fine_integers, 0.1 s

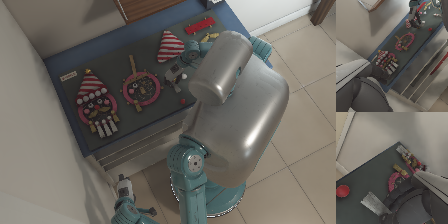R 354 -158 65, -1 0 -100, 49 87 -1, 11, tips 16 31 125, 24 58 126, 6 57 125. L 179 409 281, 0 0 -100, -77 64 0, 96, tips 15 12 123, 21 -106 124, 4 -106 125. Base. Camera -78 497 1553, 23 -32 -92, -84 -55 -2
35398,-15823,6453,-7914,-30308,94,1148,1582,3127,12542,2448,5800,12560,614,5748,12526,17945,40945,28088,13290,-28457,-35,9600,1517,1200,12309,2119,-10567,12424,410,-10621,12529,0,0,0

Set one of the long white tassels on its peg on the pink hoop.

36705,-10476,6309,-8052,-30269,60,0,1717,4247,12239,2320,5277,12380,574,5214,12286,17944,40953,28080,13288,-28456,-19,9600,1517,1200,12309,2119,-10567,12423,410,-10621,12529,1,1,0
